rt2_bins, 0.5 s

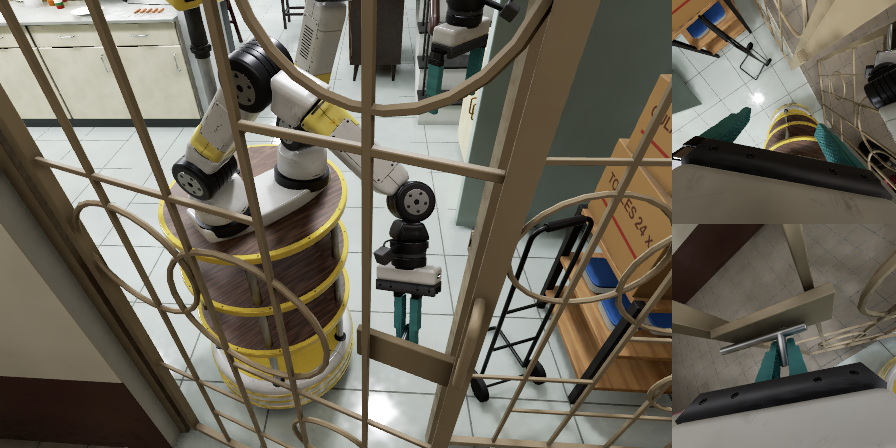R 716 -90 988, 42 -41 -81, -88 -41 -25, 14. L 510 237 1294, 0 0 -100, 0 -100 0, 110. Camera 985 -456 1674, -59 46 -66, 65 76 -4

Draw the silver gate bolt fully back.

0 124 134 128 129 128 130 255 128 128 128 128 128 128 0
